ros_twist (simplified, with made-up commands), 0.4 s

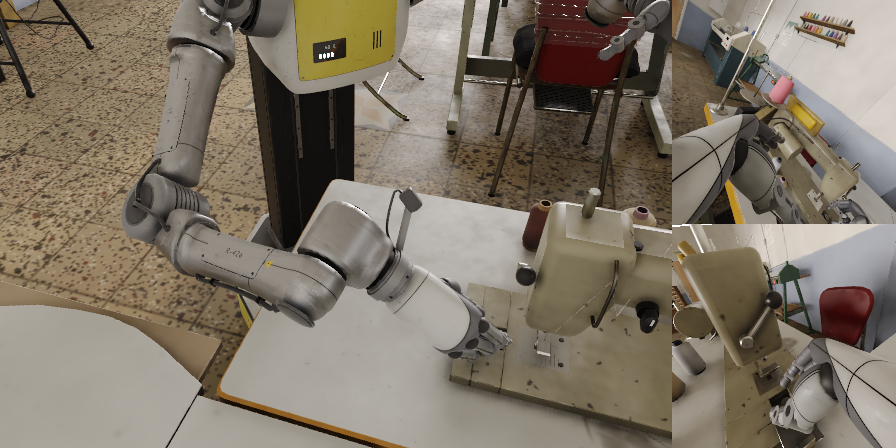R 726 -113 41, -2 72 -70, 100 1 -2, 18, tips 15 27 135, 17 74 135, 7 47 80, -11 44 72. L 575 253 258, 33 -87 -36, -93 -37 2, 104, tips 9 10 133, 25 -112 135, 6 -113 135, -11 -113 131. Camera 1046 -483 610, -68 33 -66, 45 89 -2

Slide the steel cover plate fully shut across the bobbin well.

right_twist: {linear: {x: -0.117, y: -0.082, z: 0.035}, angular: {x: 0.00, y: 0.00, z: 0.00}}
right_gripper: {position: 0.017}
right_thumb: {thumb_x: 0.001, thumb_y: 0.004, thumb_z: -0.001}
right_index: {index_x: 0.000, index_y: 0.000, index_z: 0.000}
right_middle: {middle_x: 0.000, middle_y: 0.000, middle_z: 0.000}
right_ring: {ring_x: 0.000, ring_y: 0.000, ring_z: 0.000}
left_twist: {linear: {x: 0.000, y: 0.000, z: 0.000}, angular: {x: 0.00, y: 0.00, z: 0.00}}
left_gripper: {position: 0.104}
left_thumb: {thumb_x: 0.000, thumb_y: 0.000, thumb_z: 0.000}
left_index: {index_x: 0.000, index_y: 0.000, index_z: 0.000}
left_middle: {middle_x: 0.000, middle_y: 0.000, middle_z: 0.000}
left_ring: {ring_x: 0.000, ring_y: 0.000, ring_z: 0.000}
